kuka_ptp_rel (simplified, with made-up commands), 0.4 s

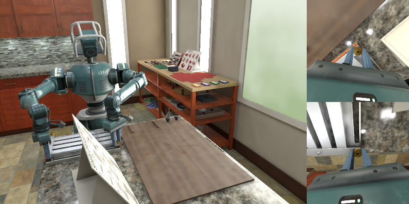R joints 87 24 -82 49 -97 93 -81, 621 -227 970, 0 0 -100, 96 27 0, 24. L joints 97 10 -106 52 -76 83 81, 599 92 969, 0 1 -100, 66 -75 -1, 24. Torso joints 404. Base. Camera 1631 36 1524, -92 22 -33, 25 97 -3

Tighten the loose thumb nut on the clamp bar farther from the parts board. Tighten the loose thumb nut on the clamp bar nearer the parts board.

R: PTP_REL {A1 -0.45, A2 0.09, A3 1.05, A4 0.22, A5 -0.80, A6 0.24, A7 46.24}
R: GRIP(0.0)
L: PTP_REL {A1 -1.16, A2 0.29, A3 2.59, A4 -0.20, A5 -2.37, A6 1.15, A7 -45.51}
L: GRIP(0.0)
